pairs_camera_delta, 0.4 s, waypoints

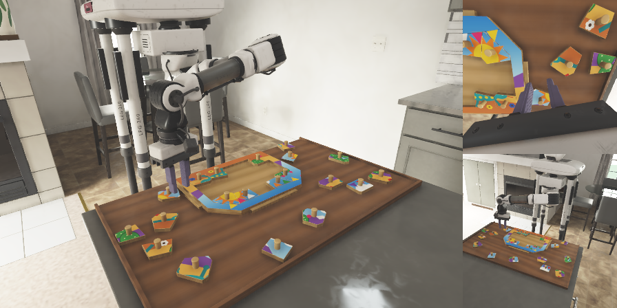R -129 77 740, 4 91 41, -66 33 -68, 29. Base. Camera 1358, -4 -91 -40

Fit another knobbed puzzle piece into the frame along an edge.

position x=-31 y=+41 z=-49 rotation rx=-0.6 ry=-8.4 rz=-3.5 | base forward=+0 left=+0 turn_left=+0.0
